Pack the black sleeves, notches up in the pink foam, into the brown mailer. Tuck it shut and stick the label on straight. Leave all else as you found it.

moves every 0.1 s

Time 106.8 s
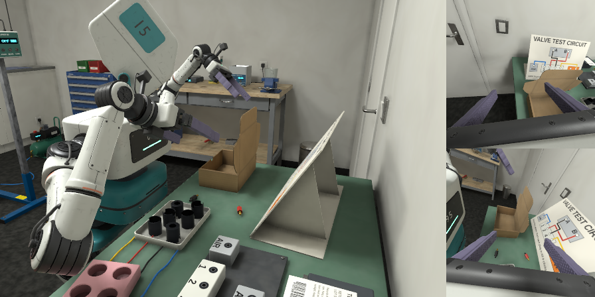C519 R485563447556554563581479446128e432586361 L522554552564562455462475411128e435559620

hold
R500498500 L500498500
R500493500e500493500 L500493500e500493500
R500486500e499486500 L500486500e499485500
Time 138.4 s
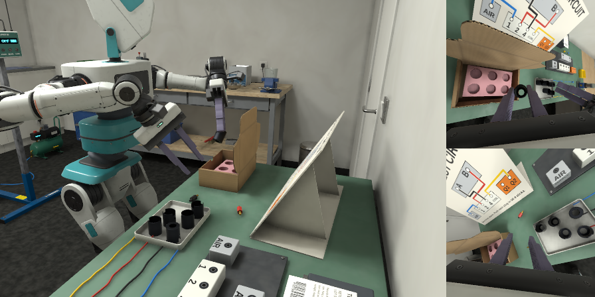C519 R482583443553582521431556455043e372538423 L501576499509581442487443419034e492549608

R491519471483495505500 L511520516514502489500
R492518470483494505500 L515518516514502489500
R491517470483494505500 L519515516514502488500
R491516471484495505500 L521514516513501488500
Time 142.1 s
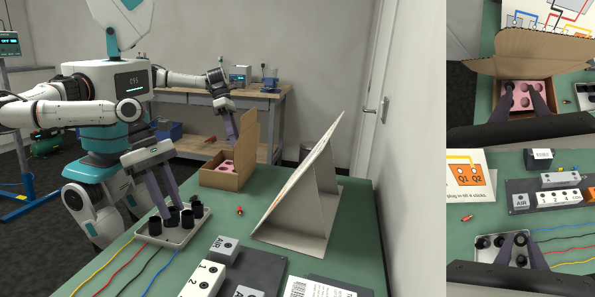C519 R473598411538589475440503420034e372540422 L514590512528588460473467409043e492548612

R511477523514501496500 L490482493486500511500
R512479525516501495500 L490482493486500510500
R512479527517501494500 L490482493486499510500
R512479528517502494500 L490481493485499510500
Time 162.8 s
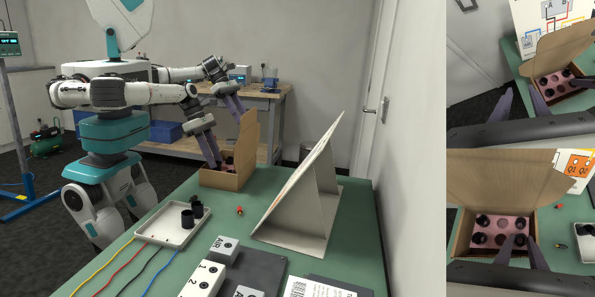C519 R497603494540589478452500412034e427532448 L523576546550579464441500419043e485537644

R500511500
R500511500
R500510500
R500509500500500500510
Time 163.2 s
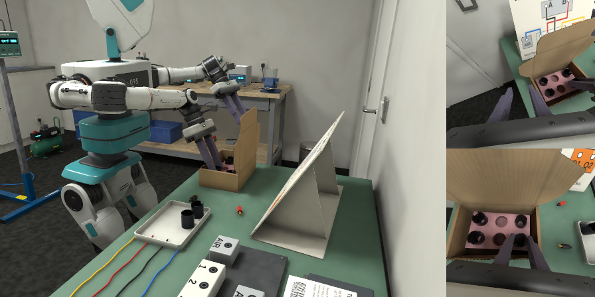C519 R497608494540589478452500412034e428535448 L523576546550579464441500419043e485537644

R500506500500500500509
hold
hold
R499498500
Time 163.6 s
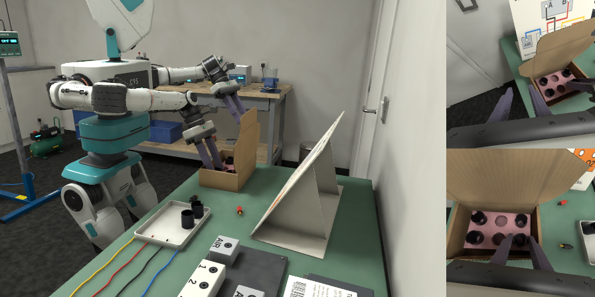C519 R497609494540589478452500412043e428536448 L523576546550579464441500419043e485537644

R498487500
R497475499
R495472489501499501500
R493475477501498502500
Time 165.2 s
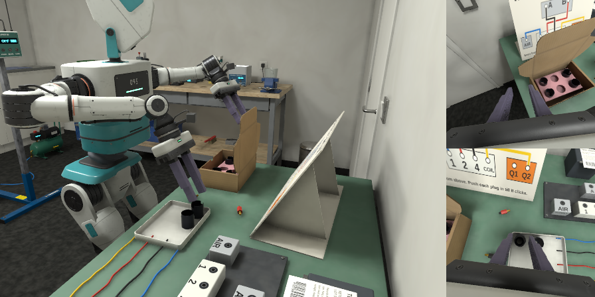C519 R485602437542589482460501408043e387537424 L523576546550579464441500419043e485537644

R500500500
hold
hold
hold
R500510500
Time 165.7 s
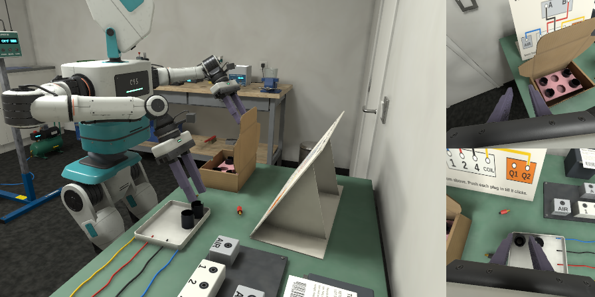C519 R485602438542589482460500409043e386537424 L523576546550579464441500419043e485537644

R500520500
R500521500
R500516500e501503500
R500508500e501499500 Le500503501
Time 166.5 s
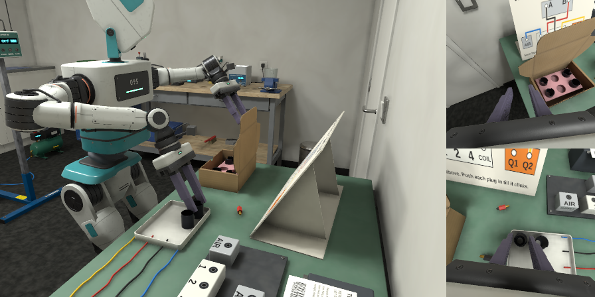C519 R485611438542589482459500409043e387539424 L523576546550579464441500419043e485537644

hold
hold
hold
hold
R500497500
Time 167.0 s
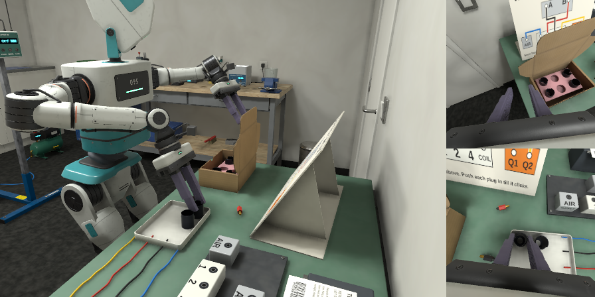C519 R485611438542589482459500409034e387539424 L523576546550579464441500419043e485537644

R500486500
R500473501
R501467505
R502467512499499499500
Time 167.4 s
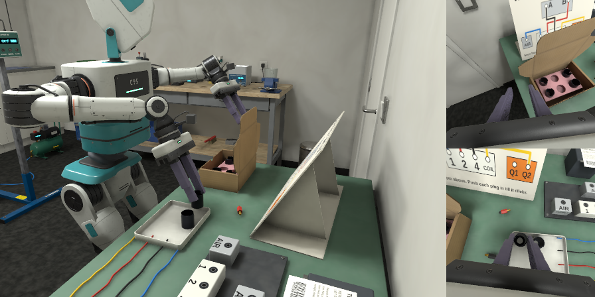C519 R485601438542589482459501409034e387537424 L523576546550579464441500419043e485537644

R505469526498498497500
R508470537498498496500
R510475543498498496500e521487507
R511480545499498497500e526486510
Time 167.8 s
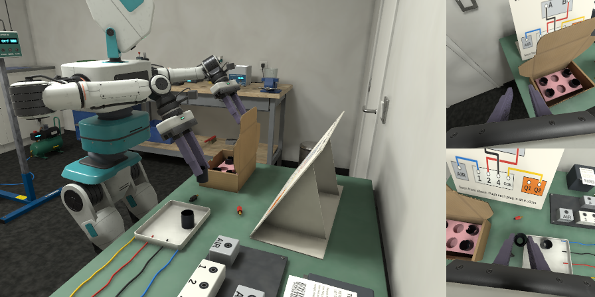C519 R488588453547586481462500407034e393532426 L523576546550579464441500419043e485537644

R513488546500500499500e534486515
R516495548501503501500
R517499549501504501500
R517501549501503501500
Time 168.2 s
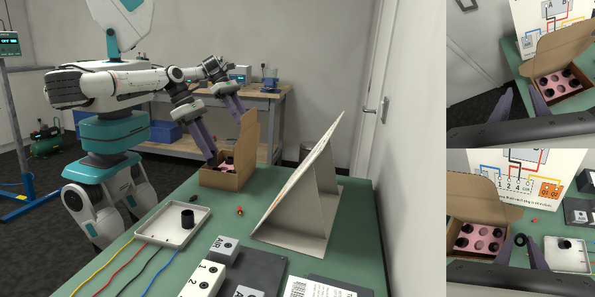C519 R495585474546586479459500409034e410527435 L523576546550579464441500419043e485537644

R518501548501503501500
R519502547501503501500
R524507542501501501500
R528513535501499502500e530502534
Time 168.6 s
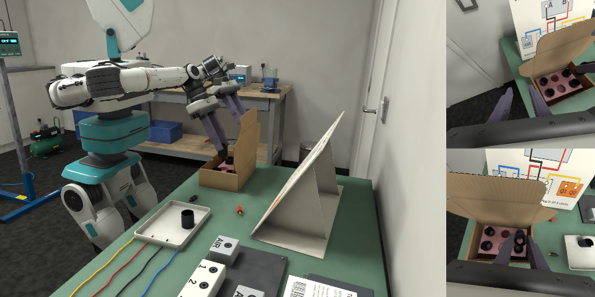C519 R504586494543588479456500410034e428526450 L523576546550579464441500419043e485537644

R530519524501497502500e523508527
R528524515501496501500e517514520
R517530507501497500500
R507529502
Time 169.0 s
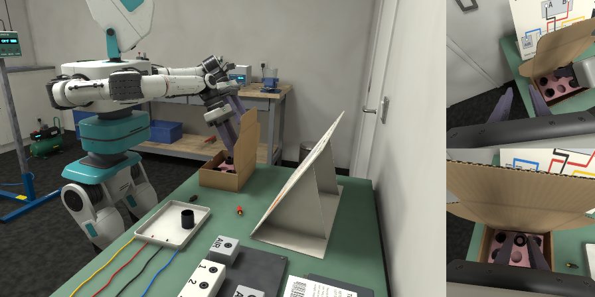C519 R515597502541589481459500409034e436531460 L523577546550579464441500419043e485537644

R502518499 L500499500
R500506499500499500500
hold
hold
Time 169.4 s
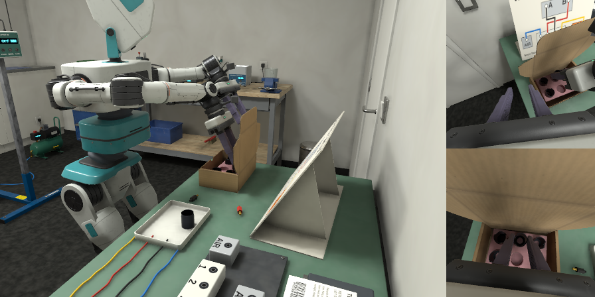C519 R515602502542589482460500408034e436534460 L523576546550579464441500419043e485537644

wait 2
R501503500
R502506500
R501509500
R500512500
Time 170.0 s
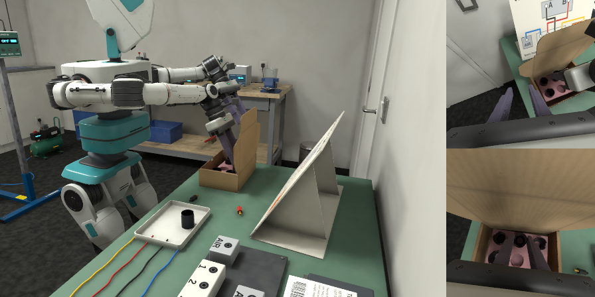C519 R516604502542589482460500408034e437535460 L523576546550579464441500419043e485537644

R500513501
R500516500500500501510
R501509500500500500509
hold
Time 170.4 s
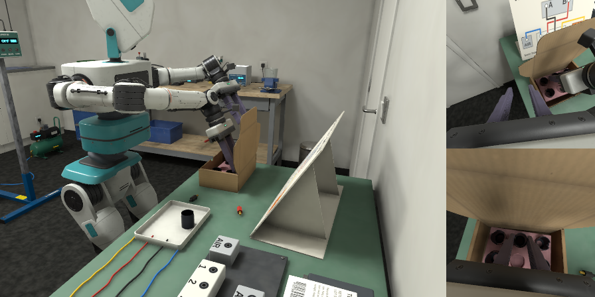C519 R516609502542589482460500408034e437538460 L523576546550579464441500419043e485537644

hold
hold
hold
R499497500
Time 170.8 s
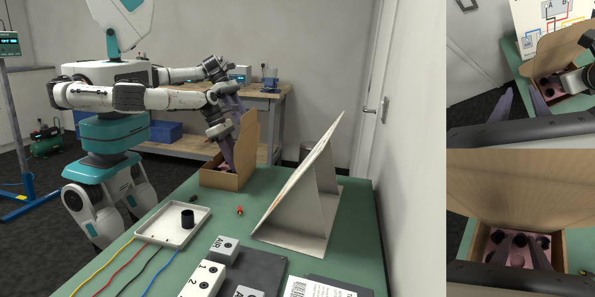C519 R516609503542589482460500408043e437538460 L523576546550579464441500419043e485537644

R498485500
R496473498
R487472489
R478475478500501499500
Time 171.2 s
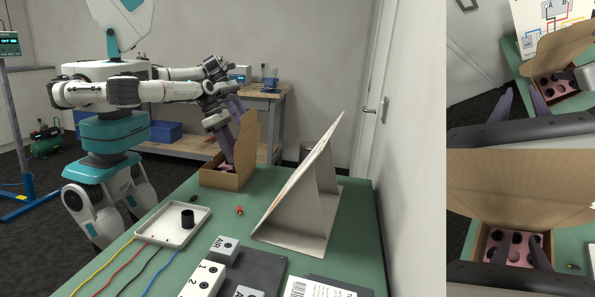C519 R512598499542589482460500408043e435533457 L523576546550579464441500419043e485537644

R472478469500501498500
R468482465499500499500
R471486462499500499500e465490468
R475491458
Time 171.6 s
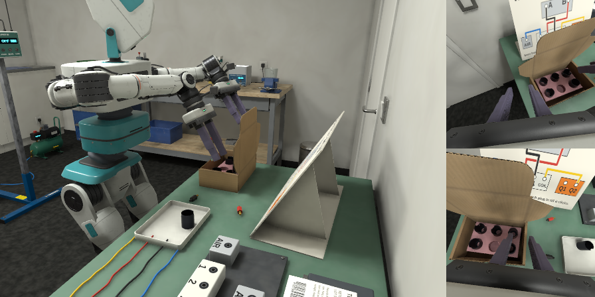C519 R499591483545587481460500409043e421528442 L523576546550579464441500419043e485537644

R480497455500499501500
R485502453500498502500
R488507451501498503500
R490510450501498503500
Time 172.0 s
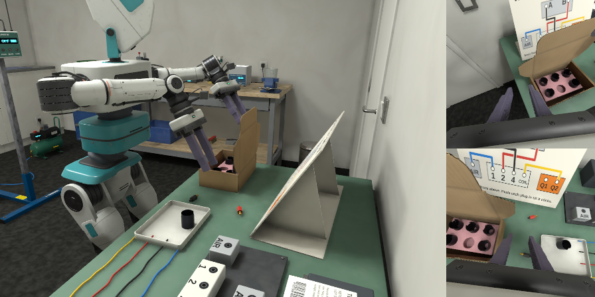C519 R492592462543589483462500407043e404531431 L523576546550579464441500419043e485537644

R489512449
R487512449500500501500e468505488
R484512450500502501500
R482512452500503500500
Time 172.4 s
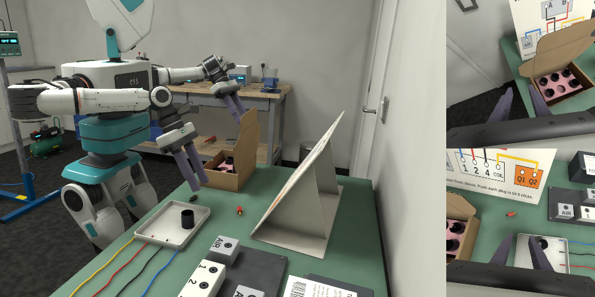C519 R486598440541589483462500408043e390534425 L523576546550579464441500419043e485537644

R480514452499503500500
R481512455499503499500
R488507473
R497502491500501500500
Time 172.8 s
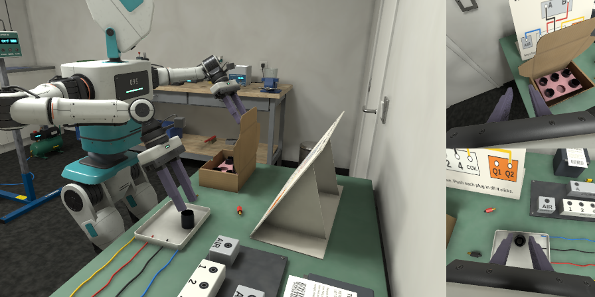C519 R480602425542589481459501409043e378538423 L523576546550579464441500419043e485537644

hold
hold
R500510500
R500520501
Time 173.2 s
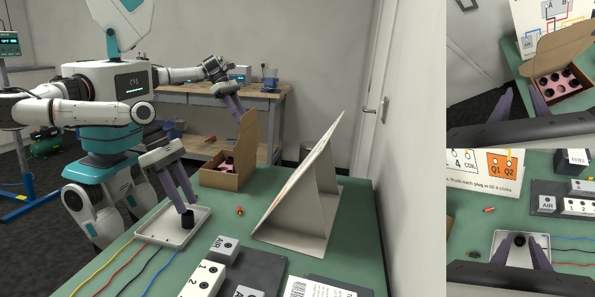C519 R480605425541589481458500409043e378538423 L523576546550579464441500419043e485537644

R501521501
R501516500
R500508500
hold
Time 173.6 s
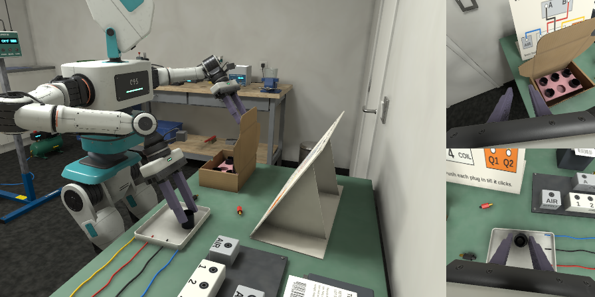C519 R480611425541589481458500409043e379540423 L523576546550579464441500419043e485537644

hold
R500500500500500500481
hold
hold
hold
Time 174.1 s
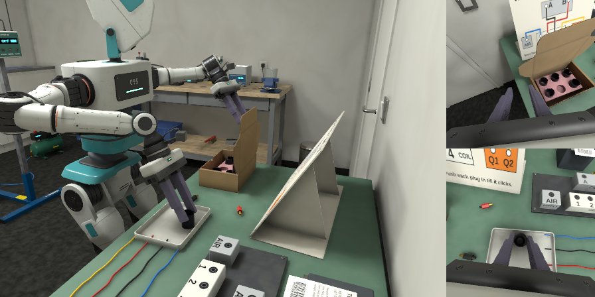C519 R480611425541589481458500409034e379540423 L523576546550579464441500419043e485537644

R500498500
R500486500
R500473501
R500469506e501488501
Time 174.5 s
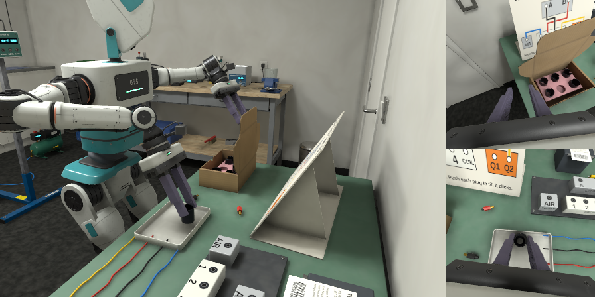C519 R480605425542589481458500409034e378539423 L523576546550579464441500419043e485537644

R501473514499500499500
R503479529499501498500
R505485543499501498500
R507487548499500497500
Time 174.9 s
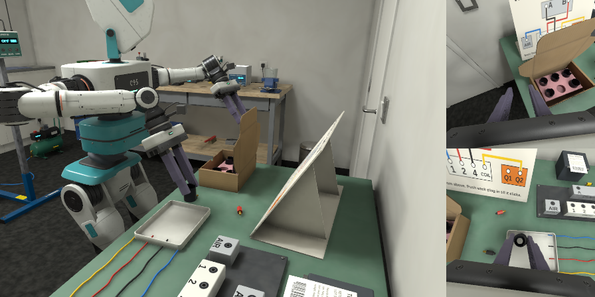C519 R481595437543588479457500410034e382535424 L523576546550579464441500419043e485538644

R509487549499500497500
R513487547
R517487546500499500500e539486513
R521487545501498502500
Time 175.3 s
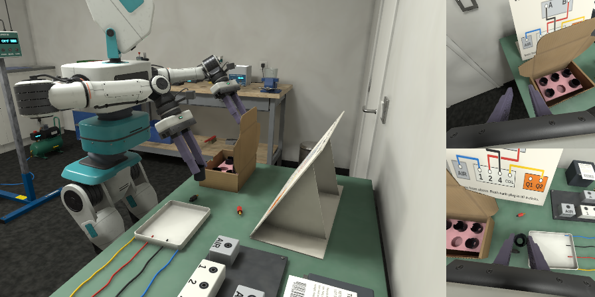C519 R487589458546586479458500409034e396531427 L523576546550579464441500419043e485537644

R524487544501498502500
R524489543501498502500
R523491544501498501500
R519497545501499501500e535492527
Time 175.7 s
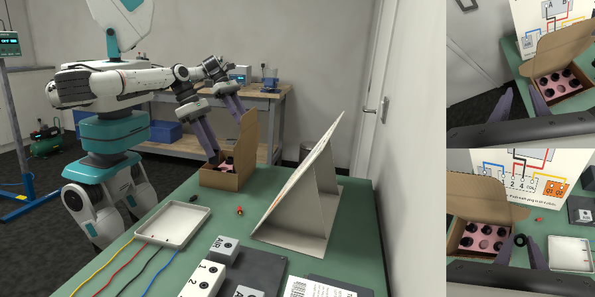C519 R497585478543588481460500408034e414527438 L523576546550579464441500419043e485537644

R515504545e532493528
R511510546501500500500e530500528
R507516546
R504520541
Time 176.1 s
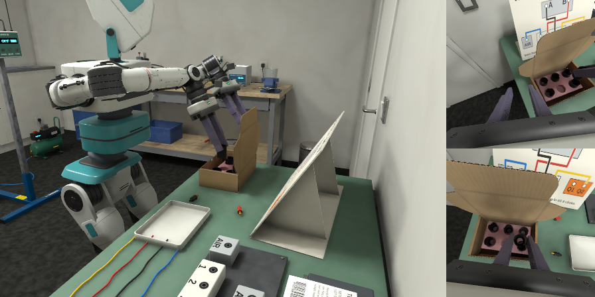C519 R502589498542589482460500408034e428526451 L523576546550579464441500419043e485537644

R503523533
R502527519
R501528507
R500518501
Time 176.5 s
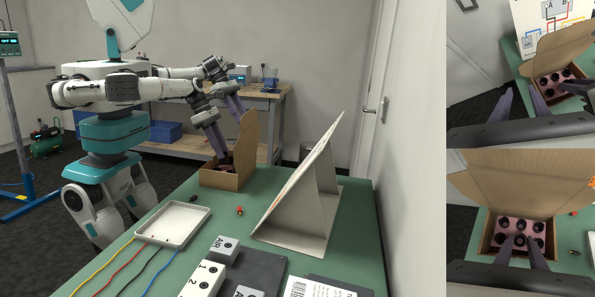C519 R503600508542589482460500408034e434532457 L523576546550579464441500419043e485537644

hold
R499500501500500501500
R500499500
hold
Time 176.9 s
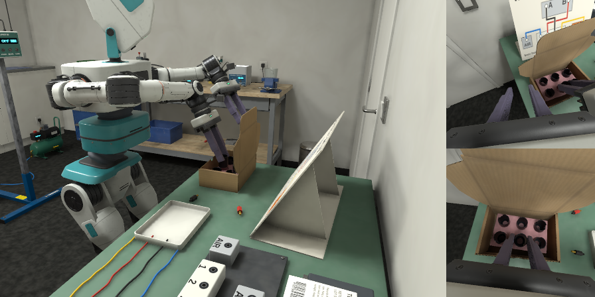C519 R503602508542589482460500408034e435532457 L523576546550579464441500419043e485537644

R500500500 L500500501500500501497
R501502500 L499501504498497507500
R501506501 L499502507496495514500
R501509501 L500503509496494517500
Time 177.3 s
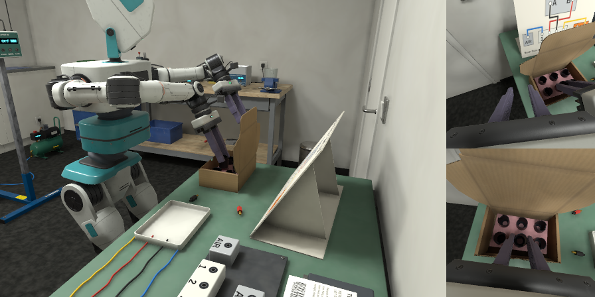C519 R503603508542589482460500408034e435533457 L523577548542583463445491417040e485538645

R500511500 L499502509496494517500
R500512499 L498502509496494517500
R500512500500500500510 L498501509496494517500
R500508500500500500509 L499501508496494517500
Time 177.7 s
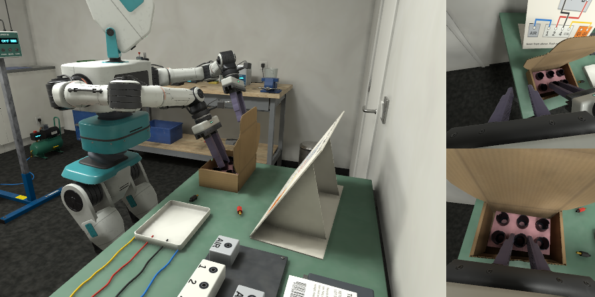C519 R503608508542589482460500408034e435536458 L522578552523589461458473414040e484539647

L499499506496494517500
L498498505496494517500
L498497503495494517500
L499496502495494517500
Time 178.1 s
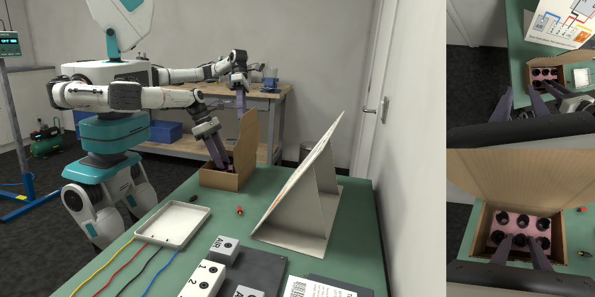C519 R503609508542589482460500408043e435536457 L521577554503590456475458413040e485540646

L499494501496494517500
L499492499496493516500
R500498500 L499491497495493516500
R499487500 L499490496495493516500
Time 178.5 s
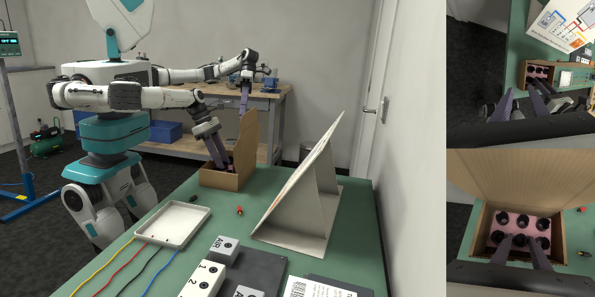C519 R503608508542589482460500408043e435536457 L521573554485585449496448415040e486541643

R497475499500499500503 L500489495496493516500
R493474493500495500500e490483489 L500489495496493516500
R491479485500490501500 L500490494495493516500
R490484478500485501500 L502490493495493516500
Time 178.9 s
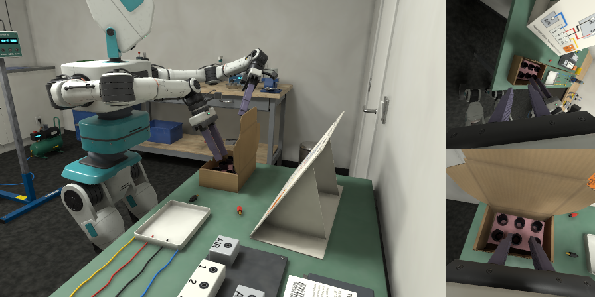C519 R501598504543589485468500405046e431530452 L521569551471575441519444420040e488541639

R489487474499483501500 L503491493495493517500
R489487473499482501500 L503491492495493517500
R490485475500482501500 L504492492496493516500
R493482478499482501500 L505493492496493516500
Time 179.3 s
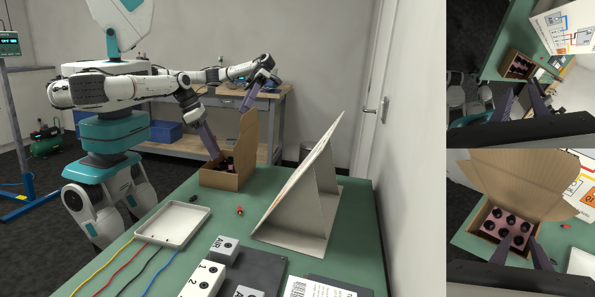C519 R496592493545589496494499400046e417529439 L523565548460562432541446427040e489543634

R496480480499483502500 L506494492495493516500
R499476482499483503500 L507495492495493516500
R501474484499482503500 L508495491495493517500
R502473485499482502500 L508495491496493517500
